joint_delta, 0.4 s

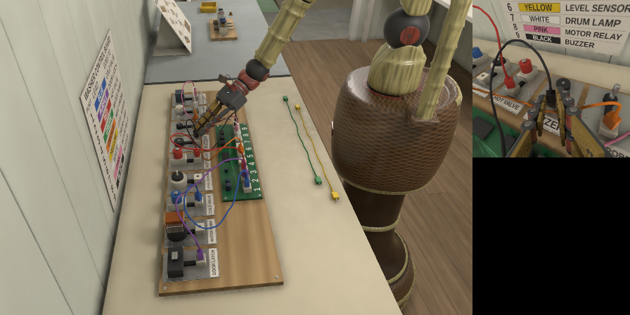R joints 0 -1 90 64 117 41 31, 648 160 66, 62 58 -53, 67 -74 -4, 16. Torso joints 286. Base. Camera 358 1230 807, 12 -78 -62, -99 -15 -1

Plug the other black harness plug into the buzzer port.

R497507500497501491501484 B500500500
